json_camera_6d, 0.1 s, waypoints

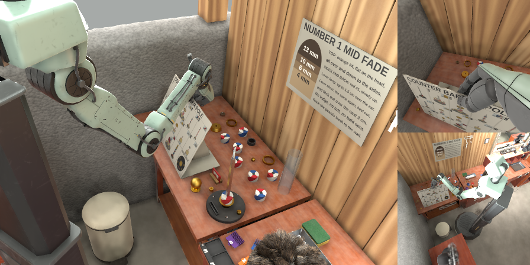R -32 -148 1444, -57 39 72, 81 11 58, 0, tips 20 47 148, 30 64 149, 8 63 150, -13 49 70. Base. Camera 1836, 5 -77 -64
{"arm": {"position": [-0.032, -0.148, 1.444], "rotation": [-0.145, -0.915, 0.376, 0.805, 0.112, 0.582], "gripper": 0.000, "thumb": [0.020, 0.047, 0.148], "index": [0.030, 0.064, 0.149], "middle": [0.008, 0.063, 0.150], "ring": [-0.013, 0.049, 0.070]}, "base": [0.000, 0.000, 0.000]}

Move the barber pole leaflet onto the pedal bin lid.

{"arm": {"position": [-0.056, -0.150, 1.433], "rotation": [-0.180, -0.917, 0.355, 0.840, 0.044, 0.541], "gripper": 0.000, "thumb": [0.021, 0.066, 0.141], "index": [0.029, 0.056, 0.146], "middle": [0.007, 0.053, 0.144], "ring": [-0.013, 0.051, 0.068]}, "base": [0.000, 0.000, 0.000]}
